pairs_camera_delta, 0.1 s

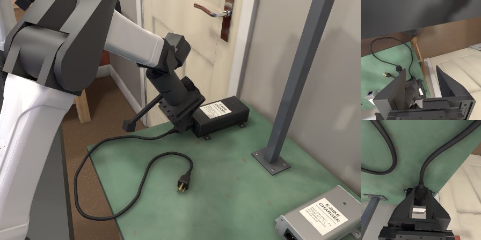R -5 19 770, 41 53 75, -50 -56 66, 26. L -213 -143 650, 1 76 65, -29 -62 73, 75. Camera 525, 4 -78 -63

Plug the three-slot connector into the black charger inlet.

R: position x=+1 y=+3 z=+0 rotation rx=+0.1 ry=+0.0 rz=+0.1 grip=-10 | L: position x=+0 y=+0 z=+0
